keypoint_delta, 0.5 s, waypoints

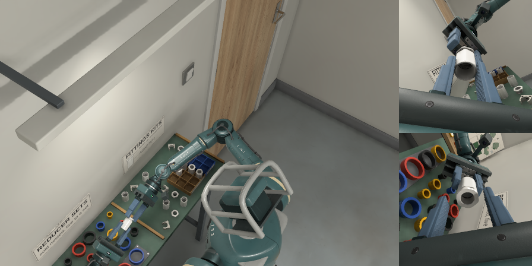R -142 1550 792, -53 34 -78, -36 -92 -16, 52. L -170 1564 751, 53 -34 77, 73 65 -22, 29. Base. Camera 1764, 6 78 62, 100 -8 0

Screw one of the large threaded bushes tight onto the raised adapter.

R500499500491475494510525504 L501500501496497500503503498 B500500500
